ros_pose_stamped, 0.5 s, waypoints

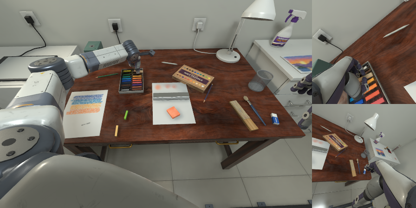R 449 -168 1080, 0 0 -100, 100 0 0, 96, tips 15 -12 123, 21 106 124, 4 106 125, -13 107 122, -28 104 102. L 668 458 798, 0 -1 -100, -85 -53 1, 0, tips 17 -35 106, 19 -55 108, 7 -43 67, -10 -41 60, -22 -40 54. Base. Camera 117 36 1325, 55 30 -78, 47 -88 0
right_pose: {position: {x: 0.4493, y: -0.1681, z: 1.0804}, orientation: {x: -0.707, y: -0.707, z: 0.000, w: 0.000}}
right_gripper: {position: 0.0960}
right_thumb: {thumb_x: 0.0150, thumb_y: -0.0120, thumb_z: 0.1231}
right_index: {index_x: 0.0211, index_y: 0.1056, index_z: 0.1242}
right_middle: {middle_x: 0.0040, middle_y: 0.1063, middle_z: 0.1253}
right_ring: {ring_x: -0.0125, ring_y: 0.1067, ring_z: 0.1216}
right_little: {little_x: -0.0281, little_y: 0.1044, little_z: 0.1022}
left_pose: {position: {x: 0.6678, y: 0.4576, z: 0.7978}, orientation: {x: 0.875, y: -0.484, z: 0.002, w: 0.004}}
left_gripper: {position: 0.0000}
left_thumb: {thumb_x: 0.0174, thumb_y: -0.0351, thumb_z: 0.1065}
left_index: {index_x: 0.0191, index_y: -0.0551, index_z: 0.1083}
left_middle: {middle_x: 0.0068, middle_y: -0.0432, middle_z: 0.0670}
left_ring: {ring_x: -0.0102, ring_y: -0.0411, ring_z: 0.0599}
left_little: {little_x: -0.0216, little_y: -0.0404, little_z: 0.0541}
base: {forward: 0.0000, left: 0.0000, turn_left: 0.000}

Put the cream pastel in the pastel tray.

right_pose: {position: {x: 0.4496, y: -0.1678, z: 1.0800}, orientation: {x: -0.707, y: -0.707, z: 0.000, w: 0.000}}
left_pose: {position: {x: 0.6722, y: 0.4765, z: 0.7735}, orientation: {x: 0.888, y: -0.459, z: 0.003, w: 0.000}}
left_thumb: {thumb_x: 0.0176, thumb_y: -0.0385, thumb_z: 0.1051}
left_index: {index_x: 0.0187, index_y: -0.0527, index_z: 0.1065}
left_middle: {middle_x: 0.0067, middle_y: -0.0432, middle_z: 0.0675}
left_ring: {ring_x: -0.0104, ring_y: -0.0413, ring_z: 0.0598}
left_little: {little_x: -0.0209, little_y: -0.0397, little_z: 0.0545}
base: {forward: -0.0001, left: 0.0002, turn_left: -0.001}
